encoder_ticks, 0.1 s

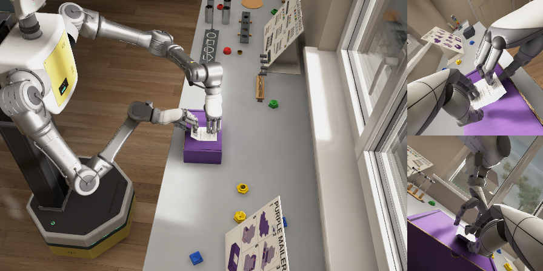R joints 20 13 -47 112 -36 -68 57, 622 -34 894, 62 3 -79, 78 5 62, 17, tips 16 34 134, 25 67 135, 7 67 136, -11 67 131. L joints 62 27 -50 84 74 -72 -19, 694 -2 879, -2 8 -100, -23 97 8, 30, tips 15 -27 134, 24 -73 136, 7 -73 135, -11 -75 131. Torso joints 692. Base. Camera 753 -1117 2056, -5 67 -74, 100 10 2
2275,2198,1513,3325,1635,1275,2693,17,16,34,134,25,67,135,7,67,136,-11,67,131,2748,2350,1484,2998,2891,1230,1831,30,15,-27,134,24,-73,136,7,-73,135,-11,-75,131,692,0,0,2048

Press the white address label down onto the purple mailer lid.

2258,2198,1504,3351,1624,1262,2684,17,15,35,134,25,67,136,7,67,135,-11,67,131,2747,2349,1481,2995,2890,1229,1830,31,15,-27,134,25,-77,137,7,-73,136,-11,-74,131,691,0,0,2048
